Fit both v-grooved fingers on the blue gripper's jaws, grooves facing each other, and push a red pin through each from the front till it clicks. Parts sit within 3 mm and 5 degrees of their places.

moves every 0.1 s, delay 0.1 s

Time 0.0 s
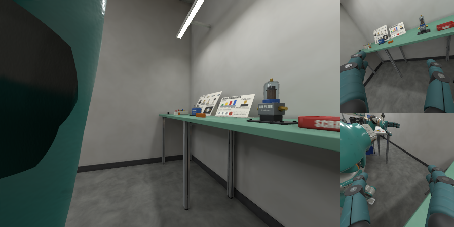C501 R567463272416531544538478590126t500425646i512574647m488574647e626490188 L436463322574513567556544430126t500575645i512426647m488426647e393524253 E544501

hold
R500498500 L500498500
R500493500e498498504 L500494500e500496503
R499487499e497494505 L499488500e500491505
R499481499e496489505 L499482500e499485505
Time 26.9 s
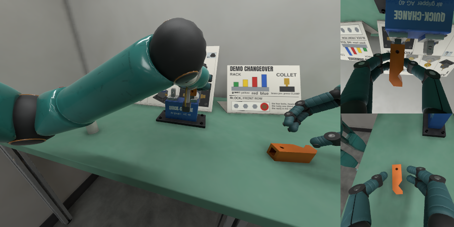C526 R574533298435575506509500600041t500470645i512528646m488528646e606496221 L521516343527534590404500529022t500519645i512480646m488480646e436523296 E530526

L500507499e495500499
L499503499e496498501
hold
hold
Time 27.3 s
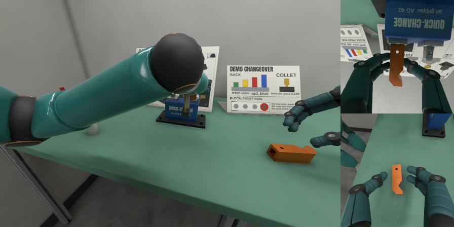C526 R574533298435575506509500600041t500470645i512528646m488528646e606496221 L521518343528534590404501529022t500519645i512480646m488480646e435523296 E530526

R499496500500500497500 Lt500487495i500512496m500512496
R499492500500500494500 L500501499t500501500i500501500m500501500
R499489500499500490500 Lt500501500i500499500m500499500
R498489500499500487500 L499500498t500502500i500497500m500497500
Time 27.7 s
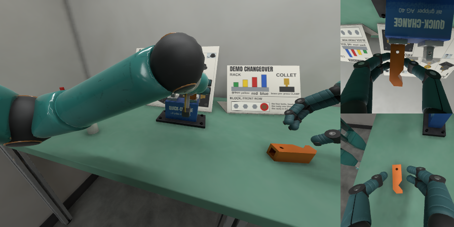C526 R574531298441581505509500600041t500470645i512528646m488528646e607493222 L521518343527534590404500529025t500521645i512479646m488479646e435523296 E530526

R497492500499500486500 L498498495t500503500i500496500m500496500
R496498500499500487500 L497495490
R497504500499500491500 L495491481500501499500
R497507500499500495500 L492490474498501499500t500502500
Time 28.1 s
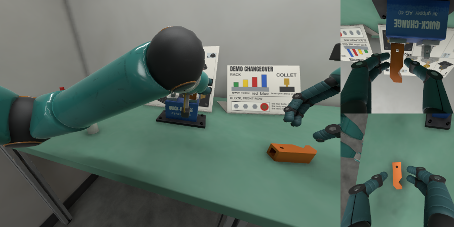C526 R573530299457590504509500600041t500470645i512528646m488528646e607490223 L520516338528534590405501530032t500524645i512475646m488475647e435524295 E530526

R498507500 L491496472495501499500t500502500
R499505500 L491503473492502498500
L491512477488504496500
L491517481484504494500t500501500m500499500
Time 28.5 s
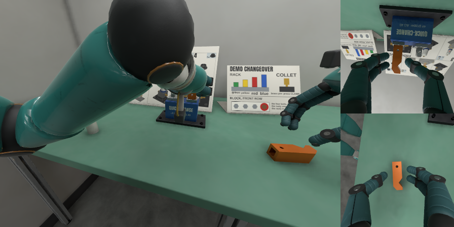C526 R573532298458591504509500600041t500470645i512528646m488528646e606490223 L516517327533543584406508533034t500526645i512475646m488475647e432527292 E530526

L489518484482503493500
L489518486482503493500
L489517487482502493500
L488515487482502493500
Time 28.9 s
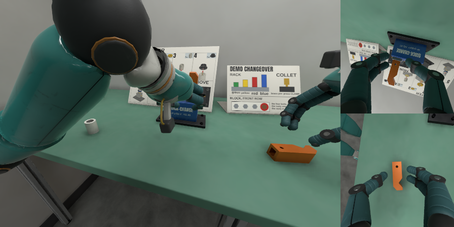C526 R573532298458591504509500600041t500470645i512528646m488528646e606490223 L511525320542560568409526532035t500526645i512475646m488474647e425532285 E530526

L488512488483501493500
L488510489483500493500
L488509490482499492500
L489507491482498492500
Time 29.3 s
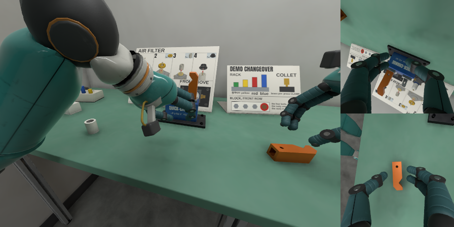C526 R573532298458591504509500600041t500470645i512528646m488528646e606490223 L506530315549570551413544523035t500527645i512475646m488474647e418535279 E530526

L489505492482498492500
L489504492483497492500
L489502493483497492500
L490500494483497492500
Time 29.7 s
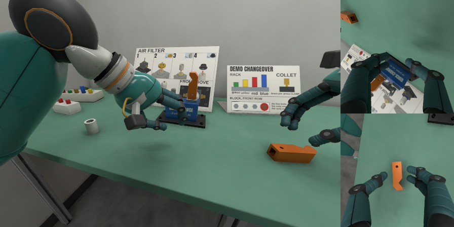C526 R573532298458591504509500600041t500470645i512528646m488528646e607490223 L502532311557575534419558507035t500527645i512475646m488474647e415537273 E530526

L491498495483496493500
L492497495483496493500
L493495496483496492500
L493494497483495492500
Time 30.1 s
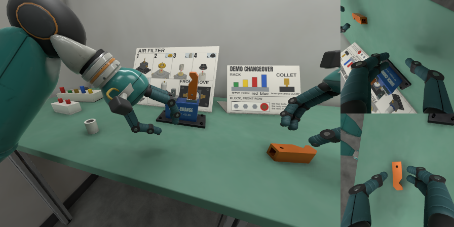C526 R573532298458591504509500600041t500470645i512528646m488528646e606490223 L498531308564575518426566487035t500527645i512475647m488474647e414538270 E530526

L494492498483494493500
L494491499483494493500e494497503
L496489500483495492500e493496504
L496489501483494492500
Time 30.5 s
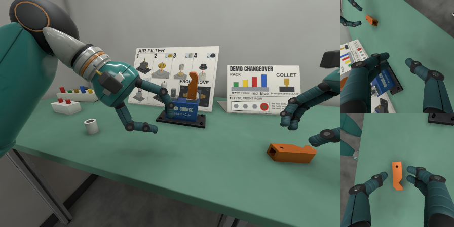C526 R573532298458591504509500600041t500470645i512528646m488528646e607490223 L496527307571570505436568464035t500527645i512475646m488474647e413538270 E530526

L498487501483494493500
L498486501484494493500e499497505
L499485502484494493500e492494507
L499485503483493493500e497496506
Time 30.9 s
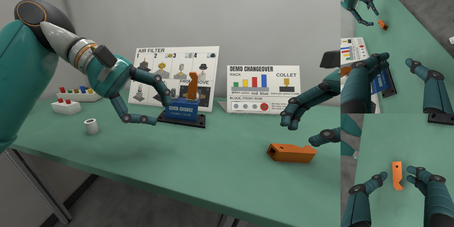C526 R573532298458591504509500600041t500470645i512528646m488528646e607490223 L495521307578562496447562442035t500527645i512475646m488474647e413537272 E530526

L501483505483493492500
R500500500 L502482505484493492500
L503481505484493493500
L504481505483494493500
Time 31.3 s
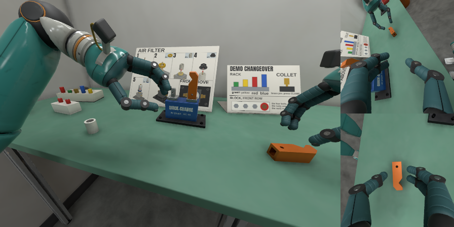C526 R573532299458591504509500600041t500470645i512528646m488528646e607490223 L496512309585551490461550423035t500527645i512475646m488474647e415537274 E530526

L505481506483494493500
L505480507484493493500
L506480507484493493500
L507480508484493493500
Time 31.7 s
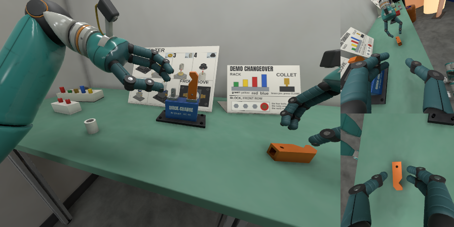C526 R573532299458591504509500600041t500470645i512528646m488528646e607490223 L499504312591539487473533409035t500527645i512475647m488474647e420536276 E530526

L508479508483493493500
L509479508483493493500e516500505
L510480508484493493500
L510481507486494494500
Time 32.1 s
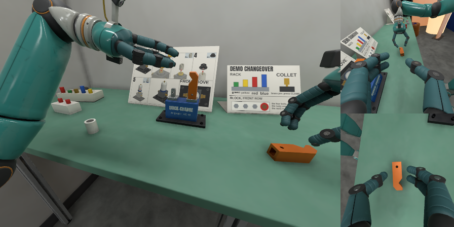C526 R573532299458591504509500600041t500470645i512528646m488528646e606490223 L502495315596527488485511402035t500527645i512475646m488474647e426536279 E530526

L507486505489495496500
L505491503493497497500
L502495502497498498500
hold
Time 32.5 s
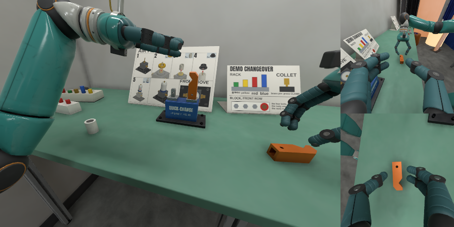C526 R573532298458591504509500600041t500470645i512528646m488528646e607490223 L505490317597521490490500400035t500527645i512475647m488474647e428536280 E530526

L500500500
hold
Rt500503500i500498500m500498500
R498504500t500504499i500497499m500497499
R496509500t500502500i500498500m500498500
R494516500t500505499i500496499m500496499
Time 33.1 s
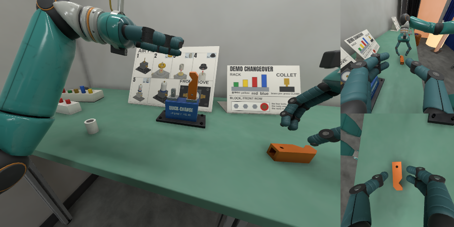C526 R572533298458591504509500600037t500473645i512527646m488527646e606491223 L505490317597521491491500400035t500527645i512475647m488474647e428536280 E530526

R494521500t500499501i500501501m500501501
R494523500t500504499i500497500m500497500
R495521500t500498501i500501501m500501501
R496515500
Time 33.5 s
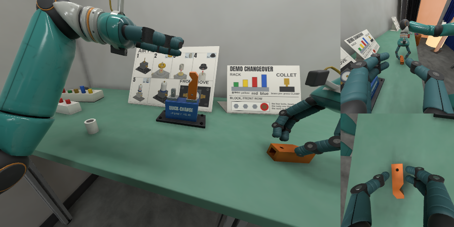C526 R569541299458591504509500600033t500475645i512525646m488525646e604496223 L505490317597521491491500400035t500527645i512475646m488474647e428536280 E530526

R498510500
Rt500499500
R500502500
hold
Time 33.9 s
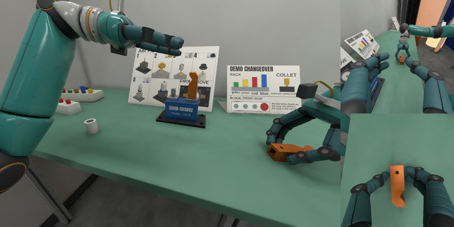C526 R569545298458591504509500600036t500473646i512526647m488526647e604497223 L505490317597521491491500400035t500527645i512475646m488474647e428536280 E530526

hold
Rt500504500i500495500m500495500
Rt500505500
Rt500505500i500494500m500494500
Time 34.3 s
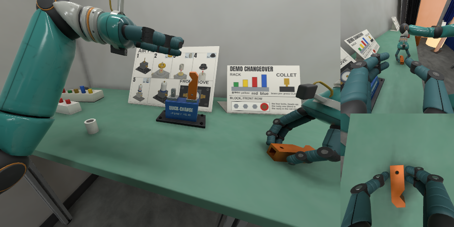C526 R569545298458591504509500600030t500476646i512523647m488523647e604497223 L505490317597521491491500400035t500527645i512475647m488474647e428536280 E530526

Rt500505500i500494500m500494500
Rt500505500i500494500m500494500
Rt500505498i500496498m500496498
Rt500516493i500488495m500488495
Rt500526487i500481491m500480491
R500498500t500528486i500479491m500478491
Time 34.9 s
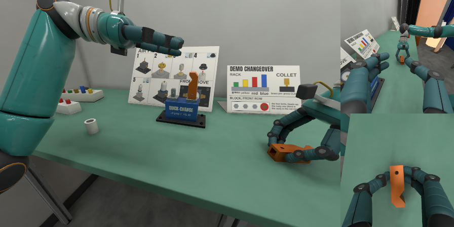C526 R569545298458591504509500600022t500480645i512519646m488519646e604497223 L505490317597521491491500400035t500527645i512475646m488474647e428536280 E530526

R500493500t500527487i500478491
R498485501501499501500
R490476505503497503500
R481469509505494506500
